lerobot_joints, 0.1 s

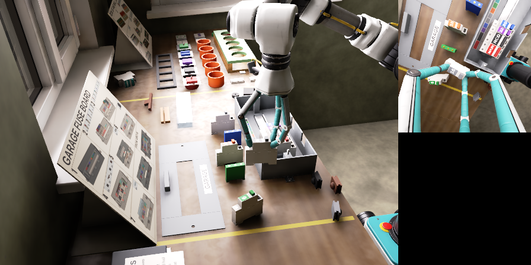R joints 137 13 -102 76 -62 93 66, 591 70 143, 0 0 -100, -100 10 0, 29, tips 0 -49 200, 6 4 200, -6 4 200. Torso joints 140. Base. Camera 821 768 666, -7 -83 -56, -99 12 -6
{"j1.pos": 136.5, "j2.pos": 13.0, "j3.pos": -101.6, "j4.pos": 75.9, "j5.pos": -61.6, "j6.pos": 92.7, "j7.pos": 66.4, "grip.pos": 17, "thumb_x.pos": 0.0, "thumb_y.pos": -49.0, "thumb_z.pos": 200.4, "index_x.pos": 6.1, "index_y.pos": 3.9, "index_z.pos": 200.0, "middle_x.pos": -6.1, "middle_y.pos": 3.8, "middle_z.pos": 199.9, "t1.pos": 140.4, "forward.pos": 0.0, "left.pos": 0.0, "turn_left.pos": 0.0}

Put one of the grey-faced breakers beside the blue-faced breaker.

{"j1.pos": 139.0, "j2.pos": 21.0, "j3.pos": -100.1, "j4.pos": 83.5, "j5.pos": -61.1, "j6.pos": 95.1, "j7.pos": 65.6, "grip.pos": 9, "thumb_x.pos": 0.0, "thumb_y.pos": -35.5, "thumb_z.pos": 199.3, "index_x.pos": 1.7, "index_y.pos": -5.8, "index_z.pos": 197.0, "middle_x.pos": -1.6, "middle_y.pos": -5.1, "middle_z.pos": 196.9, "t1.pos": 140.2, "forward.pos": 0.0, "left.pos": 0.0, "turn_left.pos": 0.0}
